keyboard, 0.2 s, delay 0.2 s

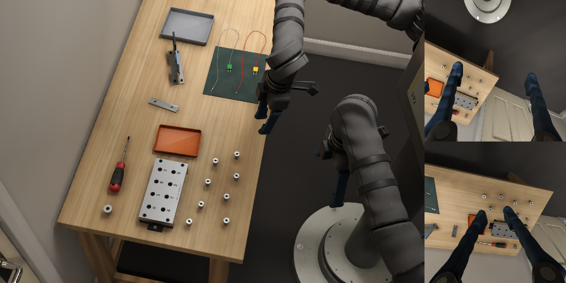R 167 1225 842, -12 99 -2, 17 0 -99, 34. L 307 1158 639, 0 100 0, 14 0 -99, 124. Camera 2292, 2 84 54, 100 -2 0

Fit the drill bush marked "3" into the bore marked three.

R> a32 f22 s29 j3
